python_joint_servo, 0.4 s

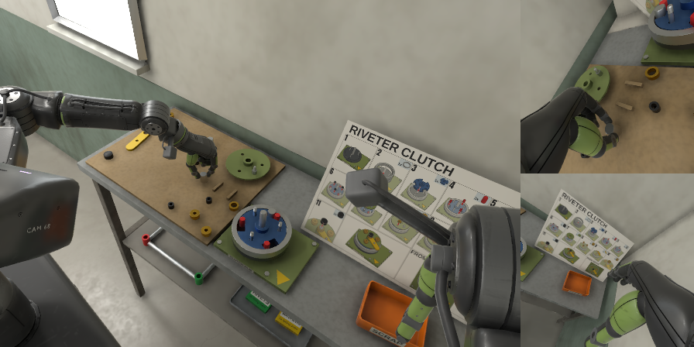R joints 6 124 38 99 -61 87 -152, 357 -338 382, 0 0 -100, 100 0 0, 96, tips 15 -12 123, 21 106 124, 4 106 125, -13 107 122, -28 104 102. L joints 104 61 -108 105 86 -48 16, 517 245 39, 0 1 -100, -86 50 1, 6, tips 15 -31 124, 16 -60 125, 6 -43 72, -10 -40 64, -21 -39 58. Torso joints 323. Base. Camera 79 -305 736, 56 44 -70, 67 -74 7
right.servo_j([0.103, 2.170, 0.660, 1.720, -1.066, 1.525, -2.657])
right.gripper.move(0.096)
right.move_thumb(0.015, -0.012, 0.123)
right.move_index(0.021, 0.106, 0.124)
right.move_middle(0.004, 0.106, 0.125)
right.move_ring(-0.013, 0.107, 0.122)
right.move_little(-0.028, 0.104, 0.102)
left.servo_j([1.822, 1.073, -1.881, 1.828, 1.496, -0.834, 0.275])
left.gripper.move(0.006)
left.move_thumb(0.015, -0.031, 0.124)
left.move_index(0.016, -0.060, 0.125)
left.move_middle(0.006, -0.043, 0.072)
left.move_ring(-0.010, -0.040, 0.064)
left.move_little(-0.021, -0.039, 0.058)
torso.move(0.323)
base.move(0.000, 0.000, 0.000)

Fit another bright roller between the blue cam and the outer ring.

left.servo_j([1.871, 1.038, -1.850, 1.883, 1.459, -0.910, 0.417])
left.gripper.move(0.000)
left.move_thumb(0.017, -0.048, 0.118)
left.move_index(0.018, -0.045, 0.120)
left.move_middle(0.007, -0.043, 0.067)
left.move_ring(-0.010, -0.040, 0.060)
left.move_little(-0.020, -0.040, 0.054)
